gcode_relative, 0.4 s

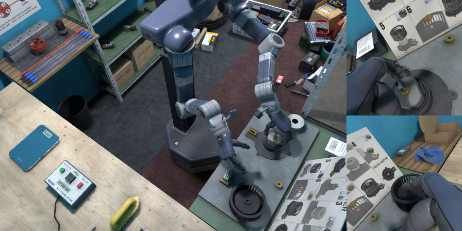R 513 -409 1066, 73 24 -64, 32 -95 0, 94, tips 15 -8 124, 23 100 126, 7 102 125, -10 40 66, -21 39 59. L 563 -202 978, -2 -18 -98, -100 1 1, 62, tips 15 -8 124, 24 -86 126, 5 -85 125, -10 -43 56, -22 -42 51. Base. Camera 635 -886 2060, -40 41 -82, 80 59 -10

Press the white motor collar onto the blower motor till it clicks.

T1 G91 G1 X0.0 Y0.0 Z0.0 A0.0 B0.0 C0.0 S94.4
T2 G91 G1 X-8.4 Y13.0 Z40.9 A-1.3 B0.2 C0.0 S82.4
T2 M100 (thumb) -0.2 7.3 0.3
T2 M100 (index) 0.1 -6.3 -0.7
T2 M100 (middle) 1.1 -6.6 0.2
T2 M100 (ring) 0.3 1.8 5.9
T2 M100 (little) 0.0 2.4 6.2
